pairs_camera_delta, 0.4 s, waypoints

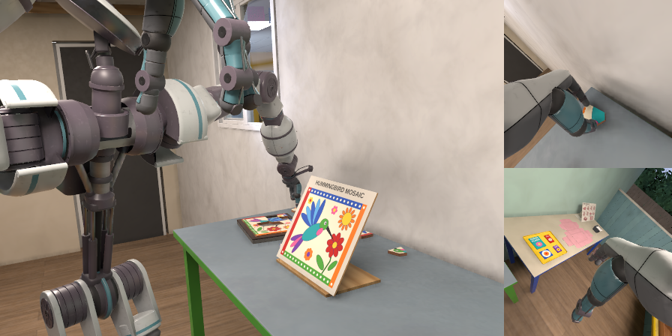R -61 -71 409, 7 98 16, 75 6 -66, 119, tips 21 -14 152, 30 130 154, 6 130 155. L 220 178 1998, 18 97 15, -2 15 -99, 21, tips 21 -28 153, 22 -86 155, 9 -54 90. Base. Camera 538, -6 -99 -16

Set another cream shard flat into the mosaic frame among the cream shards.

R: position x=+0 y=+0 z=+0 thumb thumb_x=+0 thumb_y=+0 thumb_z=+0 index index_x=+0 index_y=+0 index_z=+0 middle middle_x=+0 middle_y=+0 middle_z=+0 | L: position x=-1 y=-13 z=-2 rotation rx=-0.1 ry=+0.0 rz=+0.1 grip=-15 thumb thumb_x=+2 thumb_y=-19 thumb_z=-5 index index_x=+3 index_y=+18 index_z=-5 middle middle_x=+0 middle_y=+0 middle_z=-6 | base forward=+0 left=+0 turn_left=+0.0
